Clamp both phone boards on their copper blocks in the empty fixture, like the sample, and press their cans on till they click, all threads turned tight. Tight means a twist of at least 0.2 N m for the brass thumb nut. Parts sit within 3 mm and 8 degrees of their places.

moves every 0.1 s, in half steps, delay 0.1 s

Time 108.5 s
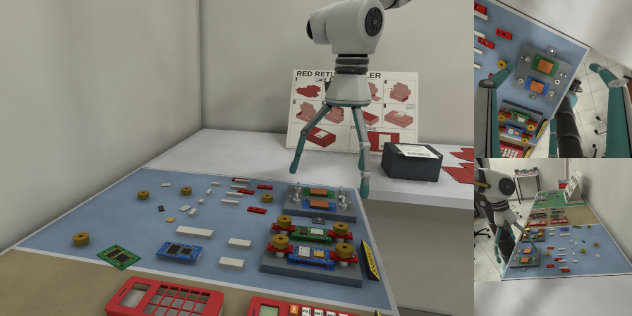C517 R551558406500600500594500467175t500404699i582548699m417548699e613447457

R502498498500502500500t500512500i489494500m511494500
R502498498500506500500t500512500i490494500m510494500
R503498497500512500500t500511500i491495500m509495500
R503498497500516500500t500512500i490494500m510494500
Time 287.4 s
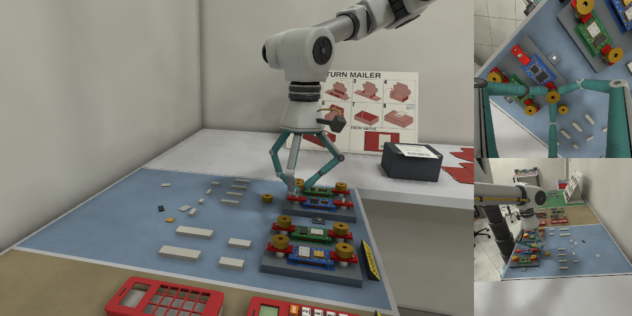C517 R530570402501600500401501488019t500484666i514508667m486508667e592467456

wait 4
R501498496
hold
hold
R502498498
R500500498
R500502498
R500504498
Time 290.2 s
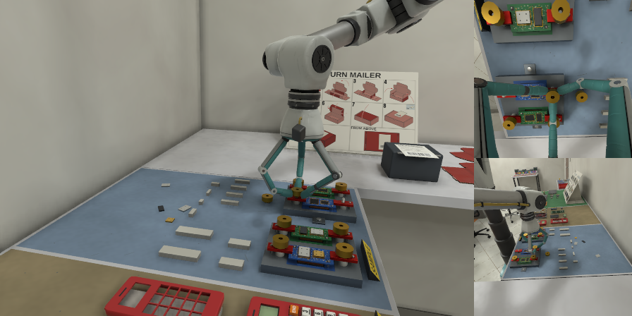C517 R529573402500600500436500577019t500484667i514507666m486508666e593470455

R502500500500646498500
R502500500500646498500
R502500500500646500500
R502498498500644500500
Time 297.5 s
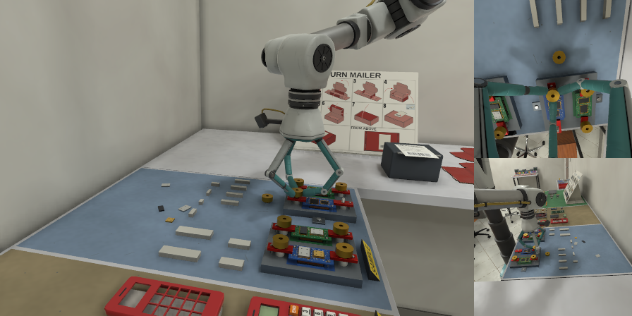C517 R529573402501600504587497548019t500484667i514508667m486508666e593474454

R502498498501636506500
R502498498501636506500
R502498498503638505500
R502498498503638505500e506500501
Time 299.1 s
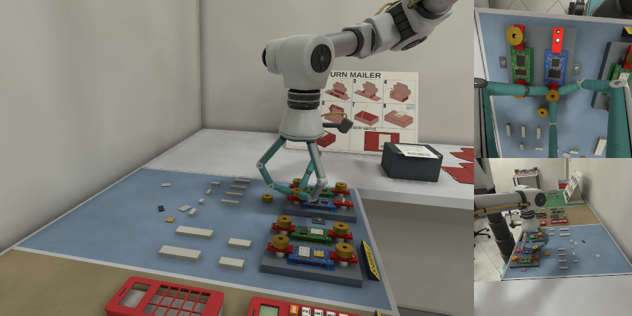C517 R529573402502600504437504422020t500484667i514508667m486508666e596480452

hold
hold
R502496498500500500500t500504498i495497497m504495498
R502496498500496500500t500502499i497498499m502498499
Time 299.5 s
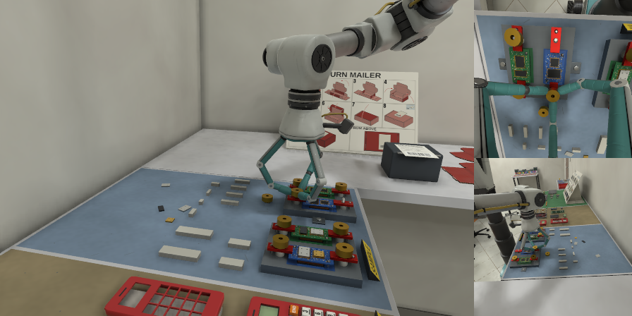C517 R529573402501600504436504423020t500484667i514508667m486508666e597480452

R502498498500492500500t500499500i500499500m501500500
R502498498500466498500i501500500m499501500
R502498498499424496500t500498500i502501500m498501500
R502498498499386496500t500498500i502501500m498501500
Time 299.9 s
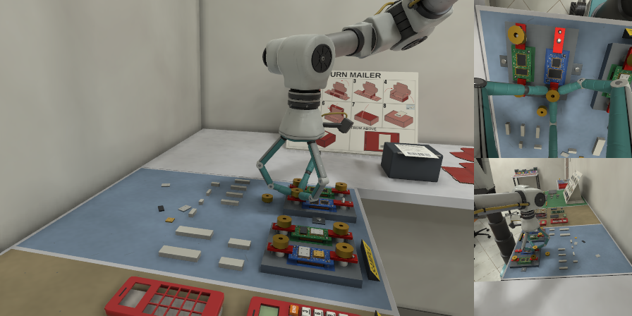C517 R529573402501600504450504414023t500482667i516509667m485509667e596479452

R502498498499364496500t500497500i502501500m498501500
R502496498499358494500i502501500e494476510
R502496498499356494500t500498500m498501500
R500496498499356494500i501501500
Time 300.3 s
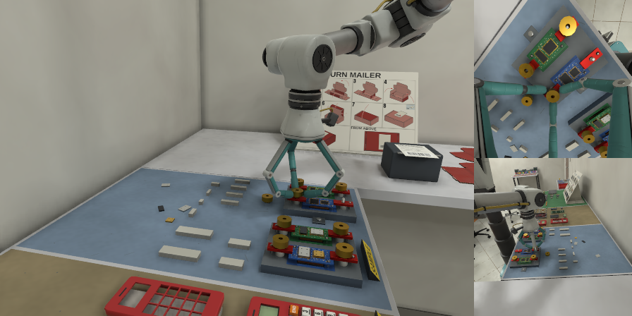C517 R530573402501600505516504401028t500479667i518510667m483510667e595478453

R502498498499356494500
R502498498499354494500m500500501
R502498498499354494500
R502498498499354494500
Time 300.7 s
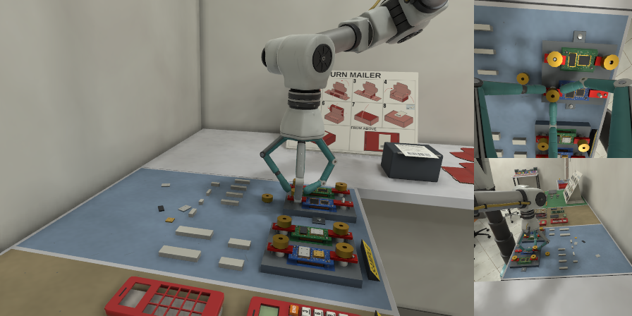C517 R529573402501600505583502445030t500479667i518511667m482511667e594476453

R502498498499356494500
R502498498497356495500
R502498498497356495500
R502498498497356495500
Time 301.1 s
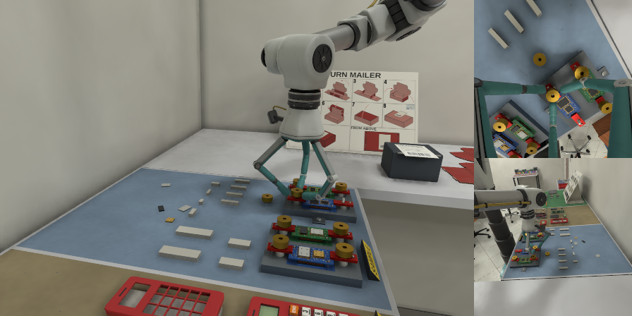C517 R529573402501600504597498524030t500479667i518511667m482511668e593474454

R502498498499354496500
R502498498499354496500
R500498498499354496500
R500496498499356494500
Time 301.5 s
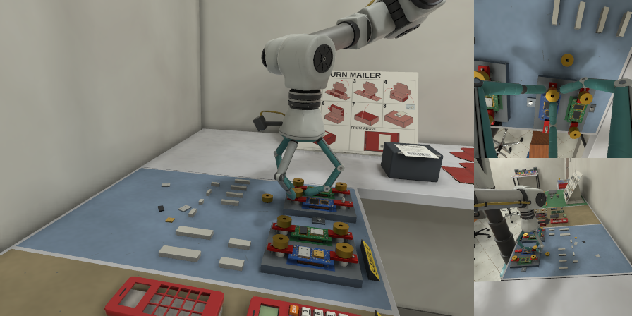C517 R529573402500600504538496592030t500479667i518511667m482511668e592472454

R501498496499356494500
R501496496499356494500e495482505
R501498496499356494500
R500496498499356494500
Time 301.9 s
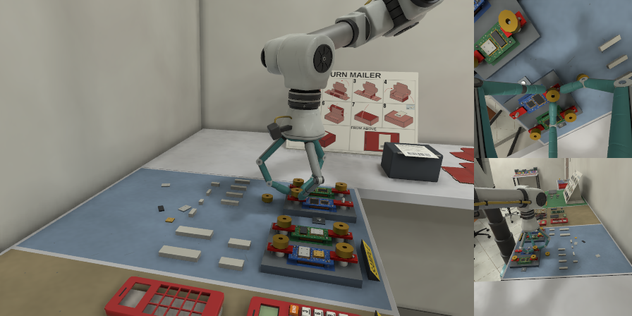C517 R529573402501600504458497591030t500479667i518511667m482511668e591471455

R502498498499354494500
R502498498499354494500
R503498497499354494500
R502498498499370494500t500505500i496498500m504497500
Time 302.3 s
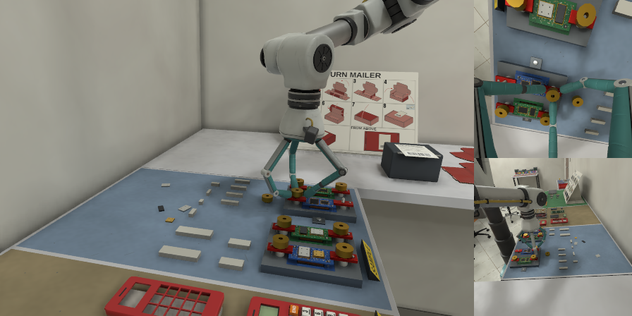C517 R529573402501600504405500530030t500479667i518511667m482511668e590470455

R502498498499398496500
R502498498500444498500t500505500i496497500m504498500
R502498498500498500500t500502499i498499499m503499498
R502498498500550502500t500504497i496497497m505497496
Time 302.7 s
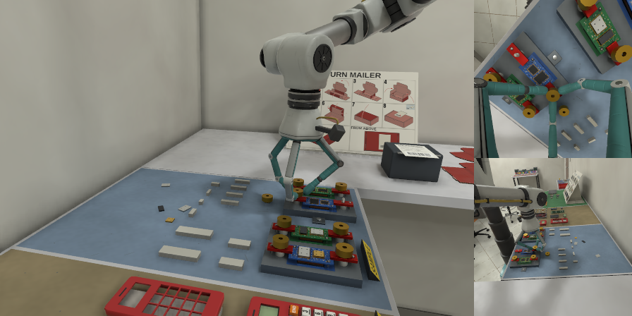C517 R529573402501600504401501488022t500483668i515509668m485508668e590469455

R502498498501592504500t500506496i493495496m508496495
R502498498501618504500m507495496
R502496498501632506500m506495497
R502496498501636506500i493497497
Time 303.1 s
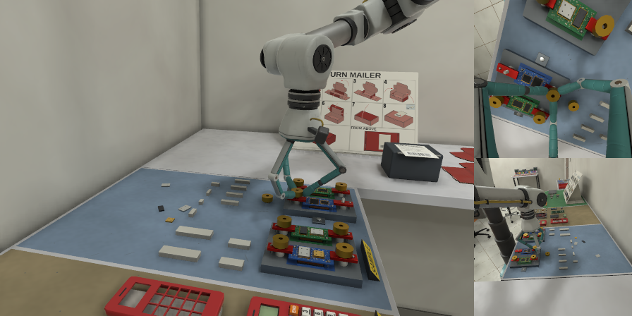C517 R529573402501600504411499546019t500484666i515508667m487509667e591470455

R502496498503638505500
R502496498503638505500
R500496498503638505500e504498501
R500496498501636506500
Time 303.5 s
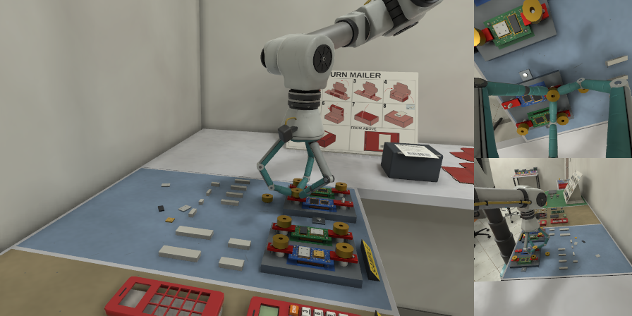C517 R529573402501600504461497592019t500484666i514508667m487508667e591471455

R500496498501636506500
R502496498501638506500
R502498498501638506500
R502498498501638506500
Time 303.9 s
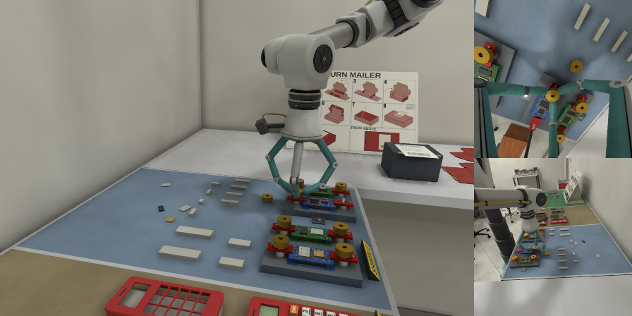C517 R529573402501600504537496593019t500484666i514508667m486508667e592472454

R502498498501638506500
R502496498501638506500
R500496498501638506500
R500498498501636504500
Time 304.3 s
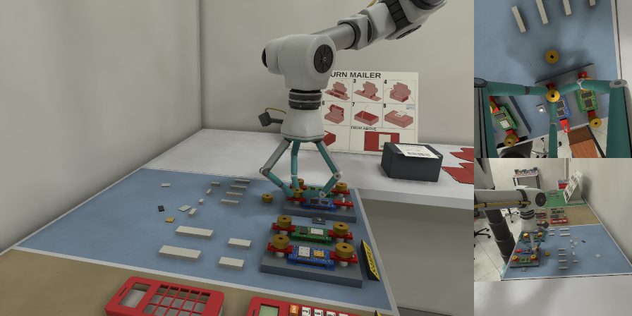C517 R529573402500600504595498530019t500484666i514508667m486508667e593474454

R500498498501636504500
R502498500501636504500
R502498500503638505500e506500501
R502498500503638505500t500504498i494496496m505494497
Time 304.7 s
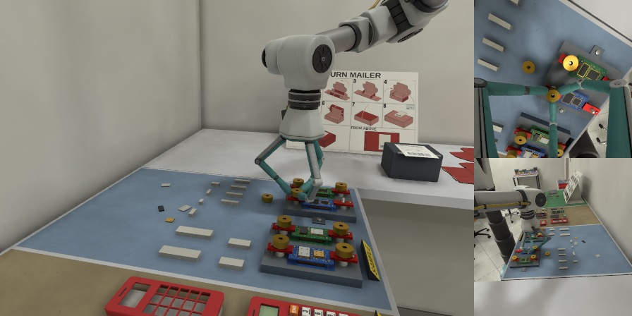C517 R529573402501600504589501454020t500484666i514508667m486508667e594475453

R502498500503638505500
R502498500501638506500
R502496500501638506500
R502496500501638504500
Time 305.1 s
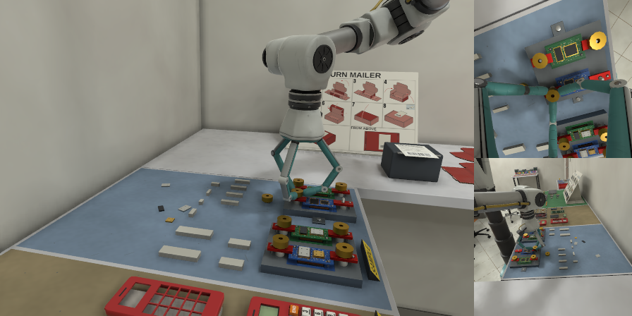C517 R529573402501600504539504408020t500484667i514508667m486508667e595476453

R502498500501636504500
R502498500501632504500
R502498500503622503500
R502498500503596503500
